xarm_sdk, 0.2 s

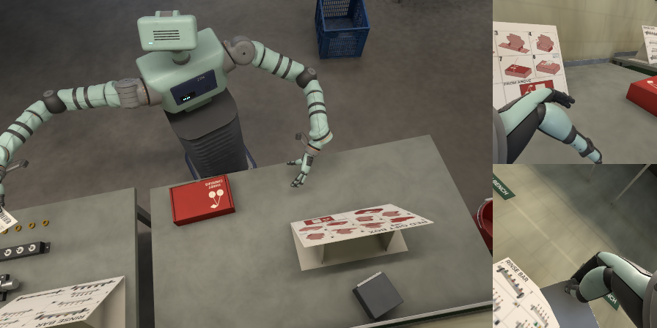R 313 -747 1210, 83 -16 -53, 52 -10 85, 0, tips 12 34 103, 14 42 104, 4 42 104. L 544 196 893, -24 -66 -71, -94 33 1, 81, tips 13 10 103, 18 -89 104, 3 -90 105. Base. Camera 979 -113 2096, -42 13 -90, 45 89 -9
right.set_servo_cartesian([313.2, -747.2, 1209.6, 122.2, -0.2, 79.2])
right.set_gripper_position(0)
right.move_thumb(12.2, 34.0, 103.2)
right.move_index(14.3, 41.7, 104.4)
right.move_middle(4.0, 42.4, 104.3)
left.set_servo_cartesian([544.1, 195.8, 893.2, 179.6, -44.8, -109.2])
left.set_gripper_position(850)
left.move_thumb(12.7, 10.4, 103.1)
left.move_index(18.1, -89.3, 104.0)
left.move_middle(3.1, -89.9, 104.7)
base.move(0.0, 0.0, 0.0)

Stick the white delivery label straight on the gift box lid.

right.set_servo_cartesian([313.1, -747.0, 1209.8, 122.2, -0.2, 79.2])
right.move_thumb(14.9, 47.0, 98.1)
right.move_index(16.1, 30.9, 99.5)
right.move_middle(3.5, 39.0, 102.4)
left.set_servo_cartesian([543.7, 196.0, 893.5, 179.7, -44.8, -109.2])
left.move_thumb(12.9, 10.3, 103.0)
left.move_index(18.1, -89.1, 104.1)
base.move(-7.7, -12.3, -6.1)
